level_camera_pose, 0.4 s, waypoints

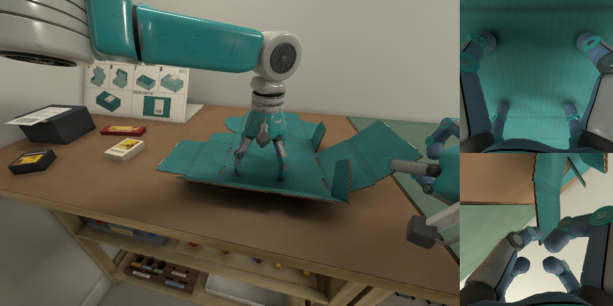R 278 165 207, 20 50 84, 11 -86 49, 6, tips 0 0 123, 19 0 91, 0 20 91, -19 0 91. L 70 245 327, 1 100 0, -84 0 -55, 110, tips 0 61 123, 62 0 123, 0 -62 123, -63 0 123. Base. Head 13 34. Camera 259, 0 56 83, 100 0 0
R569541302520550584511414549006t500500500i500500500m500500500r500500500 L518561332501600500416500445110t500500500i500500500m500500500r500500500 B500500500 E500500

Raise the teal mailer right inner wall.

R565537304519555581512417554003t500503499 L517565331499600500415499447110i501500501r505500501
